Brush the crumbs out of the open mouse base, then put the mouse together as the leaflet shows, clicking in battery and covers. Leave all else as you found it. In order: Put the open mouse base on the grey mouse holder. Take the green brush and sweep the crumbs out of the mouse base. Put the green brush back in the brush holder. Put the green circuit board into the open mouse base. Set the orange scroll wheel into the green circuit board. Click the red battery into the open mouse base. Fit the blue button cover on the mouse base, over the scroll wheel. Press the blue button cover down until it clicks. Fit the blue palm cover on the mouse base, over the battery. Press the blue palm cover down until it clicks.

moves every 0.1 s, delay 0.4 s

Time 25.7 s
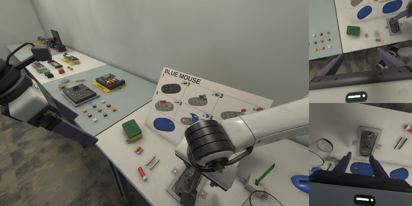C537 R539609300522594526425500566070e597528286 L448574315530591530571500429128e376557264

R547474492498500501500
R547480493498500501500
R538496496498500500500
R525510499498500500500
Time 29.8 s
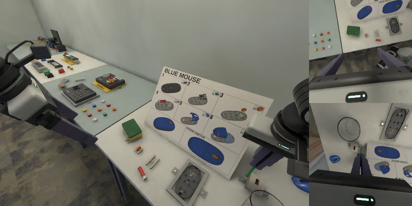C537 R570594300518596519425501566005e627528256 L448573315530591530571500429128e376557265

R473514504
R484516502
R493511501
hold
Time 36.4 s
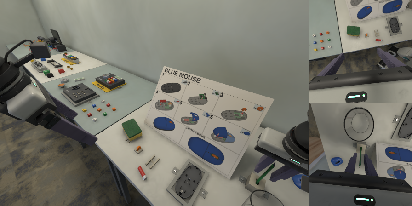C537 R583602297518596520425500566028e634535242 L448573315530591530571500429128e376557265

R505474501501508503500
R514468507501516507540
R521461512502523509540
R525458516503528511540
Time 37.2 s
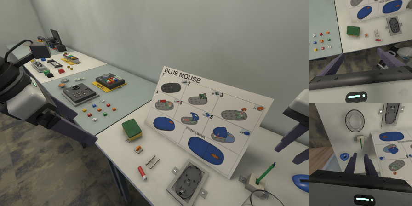C537 R589578299512598518447491584040e634531239 L448573315530591530571500429128e376557265

R517519538496526516500
R511534539495523517500
R506540540496520517500
R502541542498518515500
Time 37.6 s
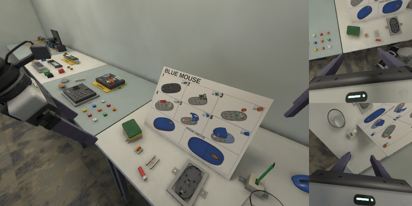C537 R600567311499599516494484599078e634529239 L448573315530591530571500429128e376557265

R497540544500516514500
R493539546502515513500
R489537547503515511500e488512524
R486534549504514509500e485511525
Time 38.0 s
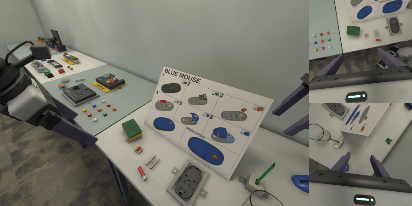C537 R604581328478597512530495595078e632531247 L448573315530591530571500429128e376557265

R484531550505513507500
R482530550506512506500
R480529550506511505500
R480526547506510503500
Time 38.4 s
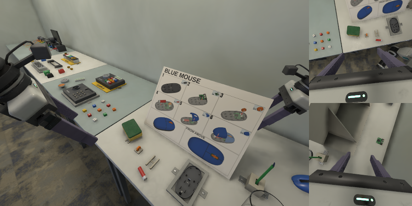C537 R601597348463591520552502585078e627536258 L448573315530591530571500429128e376557265

R483520537505508502500
R488514525504505501500
R494508513
hold
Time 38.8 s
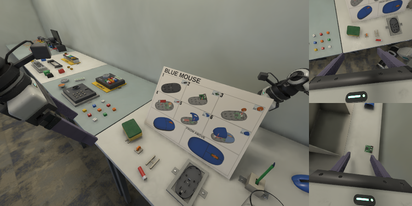C537 R593609370460585533566502575078e617543272 L448573315530591530571500429128e376557265

hold
hold
R496508504500501500500
R492514508
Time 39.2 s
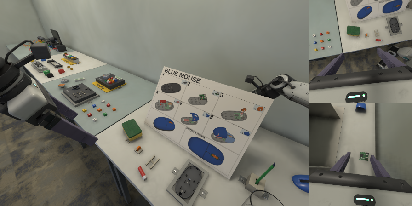C537 R589614379461583539571500570078e610547279 L448573315530591530571500429128e376557265

R492514507
R495510505
R498506502
hold
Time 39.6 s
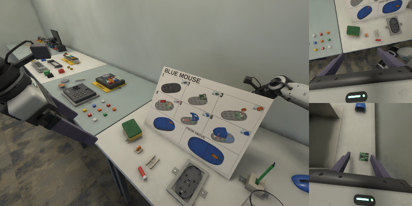C537 R588616381461583540571500570078e609548279 L448573315530591530571500429128e376557265

hold
hold
R500499500500500500460
R500499500500500500460
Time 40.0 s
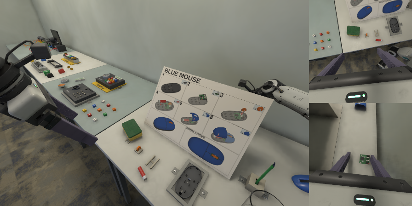C537 R586620382461583539571500570078e605551282 L448573315530591530571500429128e376557265

R500500500500500500460
hold
R500500500500500500460
R500500500500500500460
R500500500500500500469
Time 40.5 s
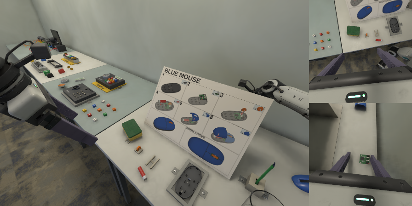C537 R586620382461583540571500570078e605551282 L448573315530591530571500429128e376557265

hold
hold
hold
hold
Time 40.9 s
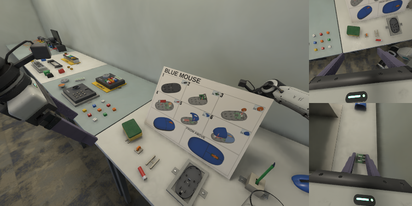C537 R586620382461583540571500570038e605551282 L448573315530591530571500429128e376557265

hold
R500500500500500500497
R500500500500500500504
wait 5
R500496501
R501491498
R507485486499499499500
R515481472497498499500
R521475460495497499500
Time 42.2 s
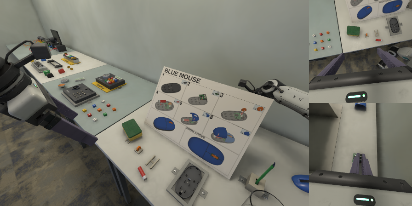C537 R586620382461583540571500570009e605551282 L448573315530591530571500429128e376557265

R523471453494497498500
R524469451494496497500e528477466
R523469450493496497500
R520468449493497497500
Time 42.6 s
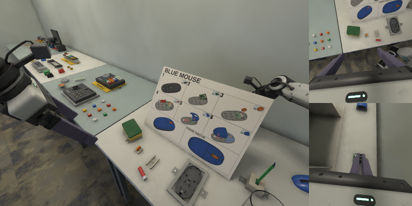C537 R590614376462584538571500571009e612546276 L448573315530591530571500429128e376557265

R516468448493497496500
R508468447493497495500
R499468446493498495500
R489470448493499494500
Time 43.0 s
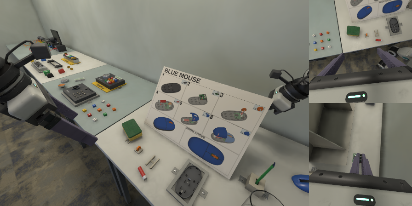C537 R600601355464589529567503574009e626537261 L448573315530591530571500429128e376557265

R479472451493500493500
R468476455493501492500
R459482460494502493500
R452492466497502495500e498491502
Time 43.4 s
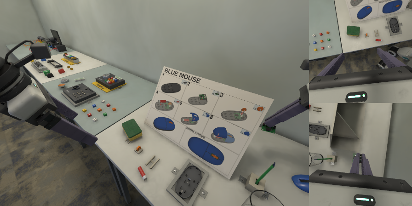C537 R604587332470593520565505575009e633534244 L448573315530591530571500429128e376557265

R447502473500501498500e497491505
R445514481502501501500
R444525489504501505500
R446533496507500508500
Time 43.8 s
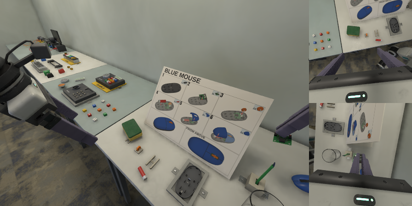C537 R591576312481597513568503574009e635532239 L448573315530591530571500429128e376557265

R450538502509499509500
R452542506509499510500
R454543508510499511500
R458540508509499510500e494510518
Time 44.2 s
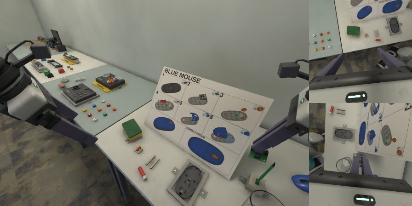C537 R568582303482597517569500572009e634530241 L448573315530591530571500429128e376557265

R463536507508499509500
R473530505506499507500
R483524503504499505500
R491514502
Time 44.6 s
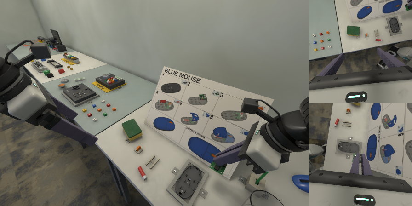C537 R547600305469590529569500573009e632535247 L448573315530591530571500429128e376557265

hold
hold
hold
R500503500
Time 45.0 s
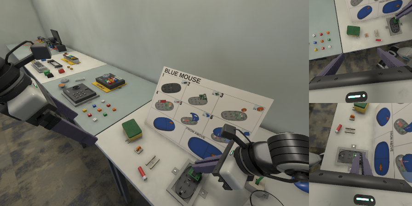C537 R535613307460584537568500574009e630540254 L448573315530591530571500429128e376557265

R500505500
R500507500
R500507500
R500505500
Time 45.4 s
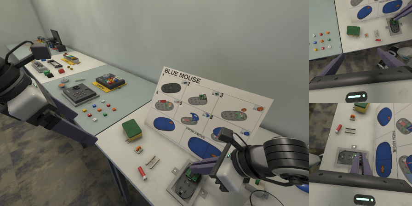C537 R534614308459583537568500574009e629541255 L448573315530591530571500429128e376557265

R501504500
hold
hold
hold
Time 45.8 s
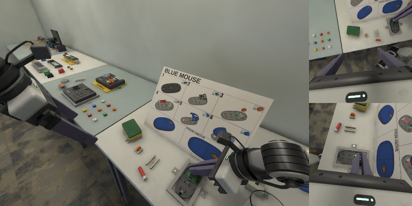C537 R534617307459583537567500574009e629542255 L448573315530591530571500429128e376557265

R500501500500500500510
R500501500500500500508
hold
hold
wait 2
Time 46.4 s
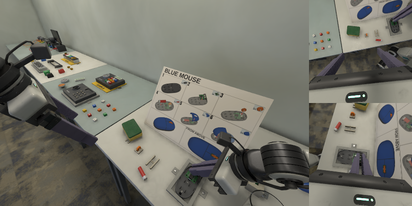C537 R534618308459583537567500574009e629543255 L448573315530591530571500429128e376557265

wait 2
R500493500
R502485499500499499500
R507477494497495498500
R513470488494489497500
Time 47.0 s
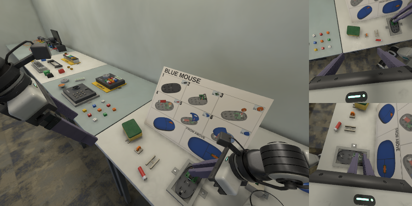C537 R534618307459583537567500574017e629543255 L448573315530591530571500429128e376557265

R519462483493484495500
R523456480492482493540
R527454479491480493540
R532455480492479495540
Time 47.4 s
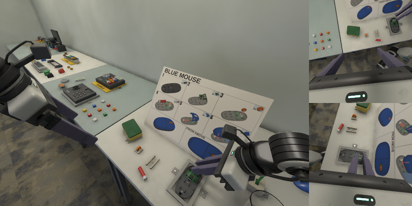C537 R536610306459585533563501577017e630540253 L448573315530591530571500429128e376557265

R538460484494479498540
R544468489495481501540e505497481 L502502500500500500460
R549481496496484506522e506506479 L510512504500500500460
R552494503498488510500e506513478 L521524509500499500460
